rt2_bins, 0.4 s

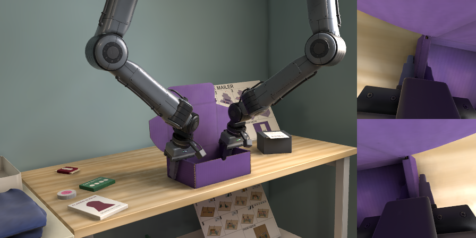R 279 -62 23, 33 12 -93, 33 -94 0, 14. L 200 159 24, 34 12 -93, 33 -94 0, 14. Base. Camera -1104 466 450, 96 -24 -17, -25 -97 -4

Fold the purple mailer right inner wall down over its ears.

0 128 128 119 128 128 128 230 128 128 119 128 128 128 229 128 128 128
